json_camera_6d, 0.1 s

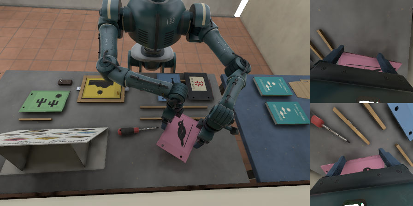R 69 73 713, -8 52 85, 51 -71 48, 100. L 209 150 676, -7 52 85, -51 71 -48, 100. Base. Camera 1583, 7 -52 -85
{"right": {"position": [0.069, 0.073, 0.713], "rotation": [-0.855, -0.474, 0.211, 0.513, -0.712, 0.481], "gripper": 0.100}, "left": {"position": [0.209, 0.150, 0.676], "rotation": [0.856, 0.467, -0.221, -0.512, 0.713, -0.478], "gripper": 0.100}, "base": [0.000, 0.000, 0.000]}

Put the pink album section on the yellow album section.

{"right": {"position": [0.051, 0.068, 0.704], "rotation": [-0.912, -0.374, 0.166, 0.404, -0.762, 0.506], "gripper": 0.100}, "left": {"position": [0.189, 0.126, 0.680], "rotation": [0.911, 0.385, -0.147, -0.404, 0.767, -0.498], "gripper": 0.100}, "base": [0.000, 0.000, 0.000]}
